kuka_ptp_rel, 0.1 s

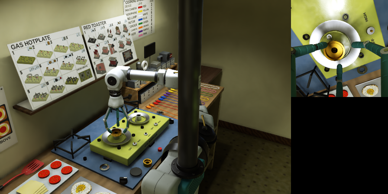R joints 112 66 -108 85 -82 91 73, 545 -403 136, 0 0 -100, -57 82 0, 67, tips 0 -40 199, 34 20 200, -34 20 200. Torso joints 339. Base. Camera -215 536 914, 47 -76 -44, -85 -52 -1

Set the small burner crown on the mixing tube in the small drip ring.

PTP_REL {A1 0.48, A2 2.59, A3 0.56, A4 4.43, A5 -0.39, A6 0.85, A7 2.03}
GRIP(66.0)
SET_thumb({thumb_x 0.0, thumb_y 1.2, thumb_z 0.0})
SET_index({index_x -1.7, index_y -1.1, index_z 0.0})
SET_middle({middle_x 1.2, middle_y -1.1, middle_z 0.0})
